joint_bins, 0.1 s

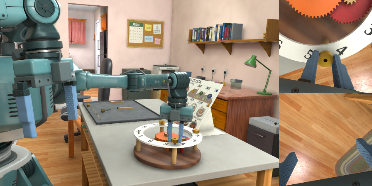R joints 141 51 -110 118 -60 91 -117, 363 -199 283, 12 0 -99, 0 100 0, 110. L joints 85 47 -78 90 -93 98 136, 508 259 115, 0 -1 -100, 100 7 0, 25. Torso joints 321. Base. Camera 677 -566 424, -35 92 -17, 93 36 3

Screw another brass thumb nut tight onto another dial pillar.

128 128 128 128 128 128 128 255 128 128 128 128 128 128 128 0 128 128 128 128
